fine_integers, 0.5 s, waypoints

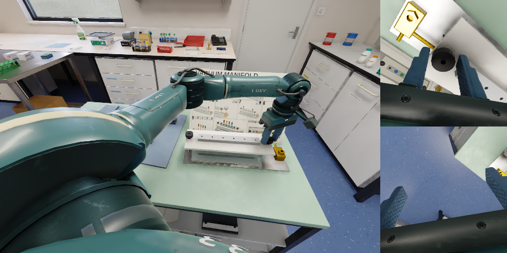R 397 -126 442, 0 0 -100, 0 100 0, 110. L 579 167 107, 0 0 -100, -92 38 0, 38. Base. Head 47 40. Camera 87 63 513, 52 56 -64, 74 -68 0
39686,-12649,44237,32,31416,22,11000,57865,16741,10735,17464,-26081,-29,3844,0,0,0,8268,6993

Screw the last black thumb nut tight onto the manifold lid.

39661,-12682,44228,35,31412,21,11000,57882,16722,10668,27891,-14366,6,3844,-27,28,-1,8245,6989
